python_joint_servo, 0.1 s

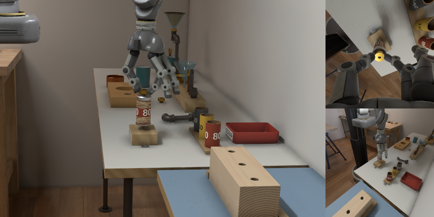R joints 36 34 4 115 -13 36 2, 466 -262 993, 0 0 -100, 75 -66 0, 24, tips 0 -25 175, 30 94 176, 0 22 178, -30 94 176. Torso joints 905. Camera 56 -1859 1330, 28 93 -24, 96 -28 3
arm.servo_j([0.626, 0.595, 0.061, 2.014, -0.226, 0.620, 0.043])
arm.gripper.move(0.024)
arm.move_thumb(0.000, -0.025, 0.175)
arm.move_index(0.030, 0.094, 0.176)
arm.move_middle(0.000, 0.022, 0.178)
arm.move_ring(-0.030, 0.094, 0.176)
torso.move(0.905)

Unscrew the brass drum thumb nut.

arm.servo_j([0.717, 0.598, 0.168, 2.018, -0.346, 0.626, -0.315])
arm.gripper.move(0.009)
arm.move_thumb(0.000, -0.014, 0.172)
arm.move_middle(0.000, 0.005, 0.171)
